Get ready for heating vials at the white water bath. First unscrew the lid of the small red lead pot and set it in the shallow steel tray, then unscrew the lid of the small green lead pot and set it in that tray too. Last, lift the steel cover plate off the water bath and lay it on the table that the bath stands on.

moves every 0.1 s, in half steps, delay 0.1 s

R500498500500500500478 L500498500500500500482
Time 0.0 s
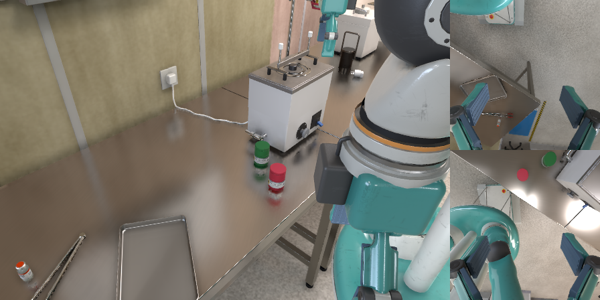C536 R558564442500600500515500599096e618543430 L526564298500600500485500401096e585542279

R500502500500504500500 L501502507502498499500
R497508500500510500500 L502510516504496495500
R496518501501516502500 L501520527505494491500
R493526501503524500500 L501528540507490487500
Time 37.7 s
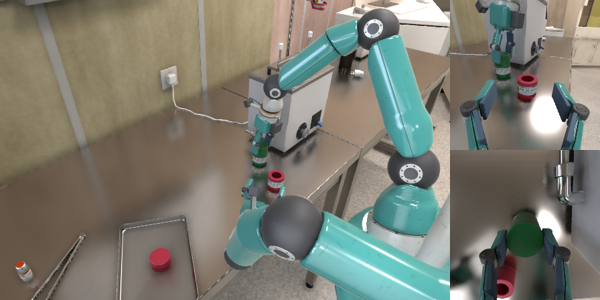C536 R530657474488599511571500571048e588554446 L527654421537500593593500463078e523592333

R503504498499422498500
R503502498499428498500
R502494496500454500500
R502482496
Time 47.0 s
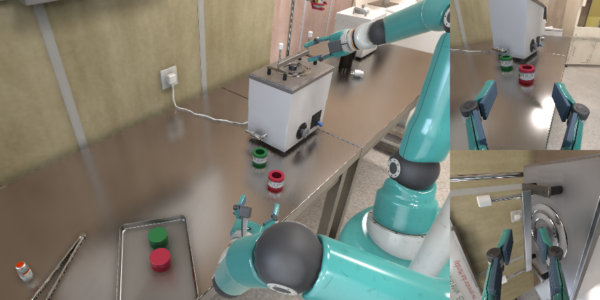C536 R570593518437545563532589468036e617539414 L521654404537500593593500463078e519591320

R464520523
R475514520
R481510518500500500464
R489508511
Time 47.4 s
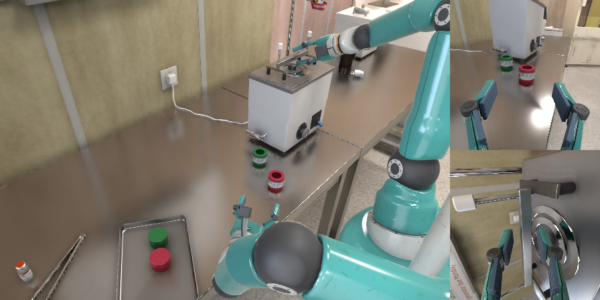C536 R563598522437545563532589468035e617541422 L521654404537500593593500463078e519591320

R493506508500500500500
hold
hold
R500500503
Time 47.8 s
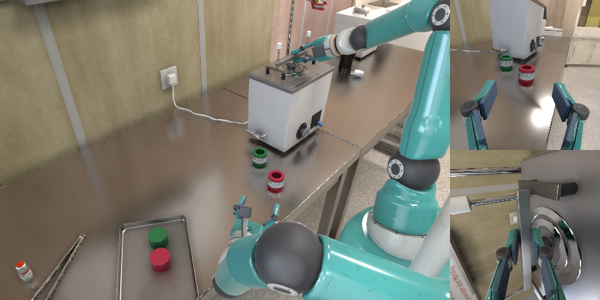C536 R562599524437545563532589468017e617541425 L521654404537500593593500463078e519591320

hold
R500498503
R500488503
R500472500
R500456487
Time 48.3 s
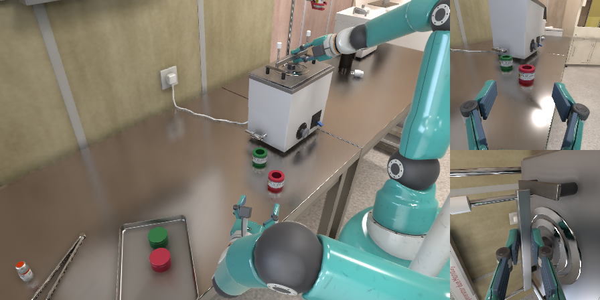C536 R562598524437546563533589467017e617541424 L521654404537500593593500463078e519591320

R500452470
R500460464
R501472469
R501484482
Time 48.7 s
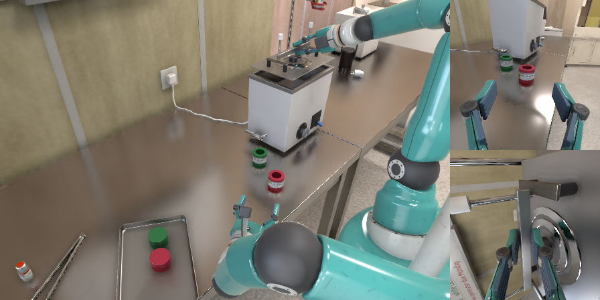C536 R562589518437545563532589468017e619540417 L521654404537499593593500463078e519591320

hold
hold
hold
R490494487500496500500
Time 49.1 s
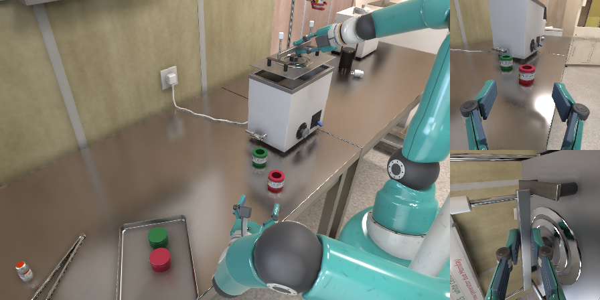C536 R561588517437545563532589468017e620539415 L521654404537500593593500463078e519591320

R478490474500494500500
R460484458500490500500
R443482446500486503500
R428488440500482503500
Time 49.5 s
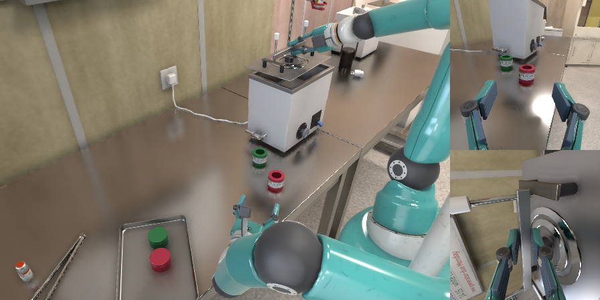C536 R555586510434545560534589470017e622539413 L521654404537500593593500463078e519591320

R418494440500480500500
R412500442500478500500
R408506447500478500500
R407508448498480501500
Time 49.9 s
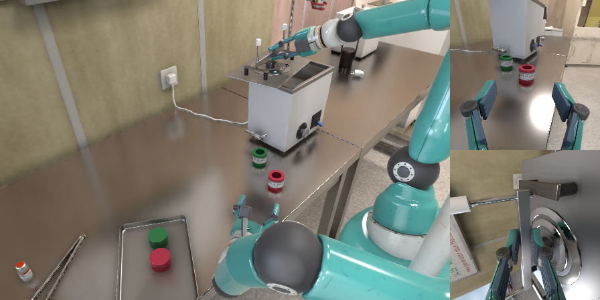C536 R536587498426545549538589475017e626541416 L521654404537500593593500463078e519591320

R405508449498480501500
R407508448500480500500
R408508450500480500500
R408508450498480501500
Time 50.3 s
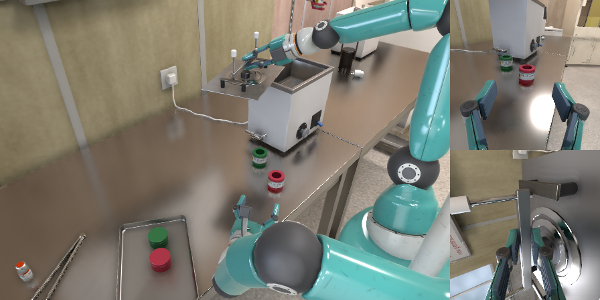C536 R516590487419546538541589481017e621542426 L521654404537500593593500463078e519591320

R405508449498480501500
R405510449501480502500
R408512450501480502500
R412520452500478500500
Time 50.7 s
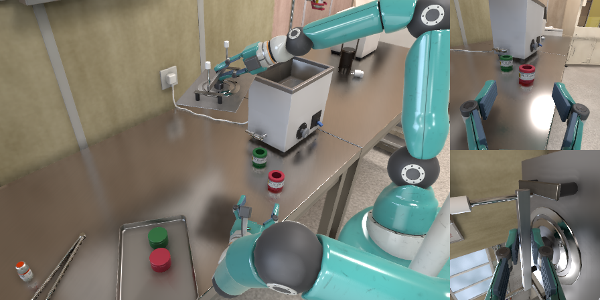C536 R495593476415545526543589487017e609544433 L521654404536500593593500464078e519591320

R417528455500478500500
R435538465498480501500
R456542476500482503500
R467542483500484503500
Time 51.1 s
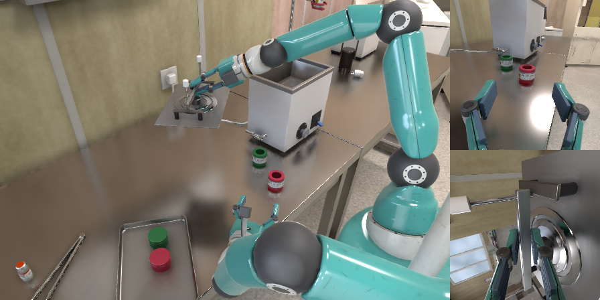C536 R479601468412546512545589493017e595548438 L521654404536500593593500464078e519591320

R472558486500482500500
R477582487500480500500
R487596493501480502500
R496602498501480502500
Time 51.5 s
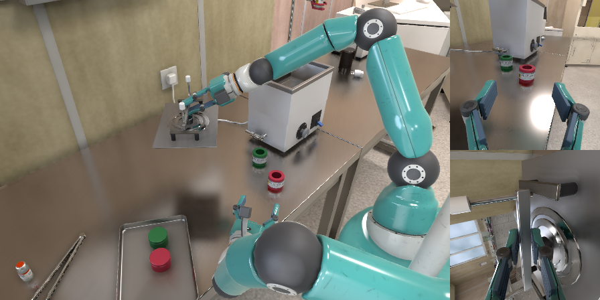C536 R473617464411545500545589500017e585553443 L521654404536500593593500464078e519591320

R502602499500480500500
R503602498500482500500
R503600498500486500500
R502598499500492500500
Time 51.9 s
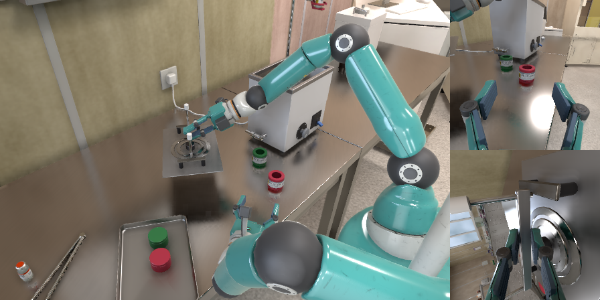C536 R472640464412545487545589507017e575564451 L521654404536500593593500464078e519591320

R502586499500496500500
R503568500
R504548499
R504532499
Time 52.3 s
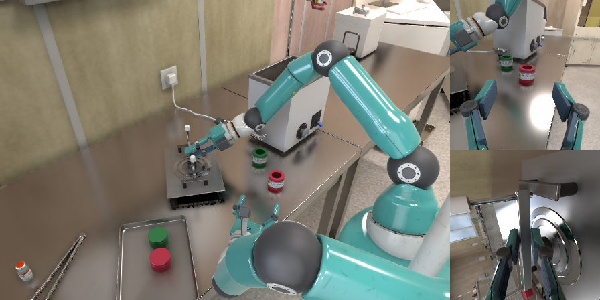C536 R472658464412545485544589508017e568575457 L521654404537500593593500463078e519591320

R502520499
R500510500500500500519
R502504499
hold
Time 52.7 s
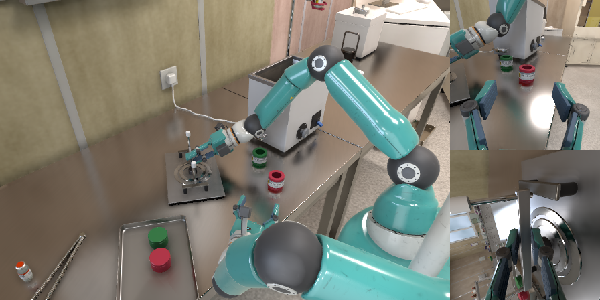C536 R472662464412545485544590508019e566579459 L521654404537500593593500463078e519591320

hold
hold
hold
hold
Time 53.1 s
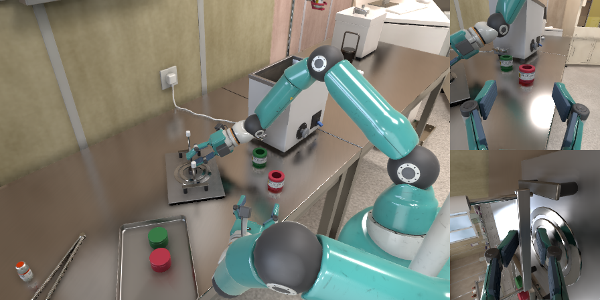C536 R472662464412545485544590508033e566579459 L521654404537500593593500463078e519591320

hold
R504498499
R517492502
R532480505
R546458510499500496500
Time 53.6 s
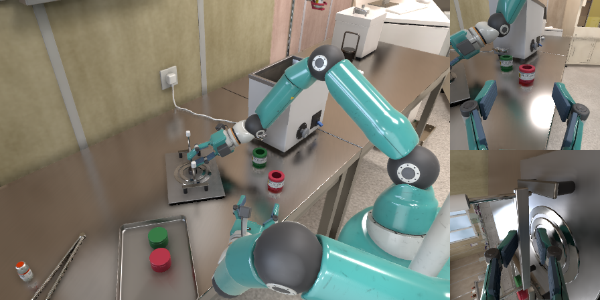C536 R473662464412545485544589508034e567578459 L521654404537500593593500463078e519591320

R553438510501500492500
R539420505502498483500
R523406500503498478500
R512406503504500476500
